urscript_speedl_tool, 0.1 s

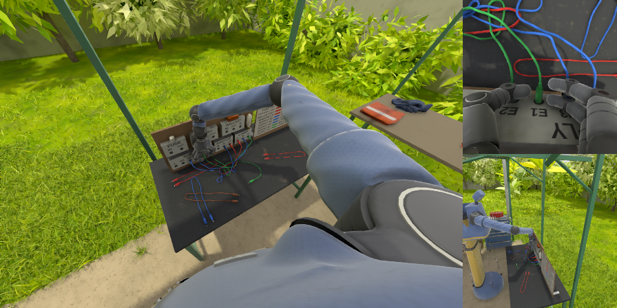R -184 822 681, -3 100 4, -86 0 -51, 27, tips 0 -26 158, 15 23 160, -15 23 160. Base. Head -23 49. Camera 913, 0 76 65, 100 0 0

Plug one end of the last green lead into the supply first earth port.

speedl(in_tool([0.000, 0.000, 0.000, 0.00, 0.00, 0.00]), a=5)
rq_move(208)
set_thumb([0.000, 0.011, -0.003])
set_index([0.000, 0.000, 0.000])
set_middle([0.000, 0.000, 0.000])
set_base([0.000, 0.000, 0.00])
set_head([0.00, 0.00])
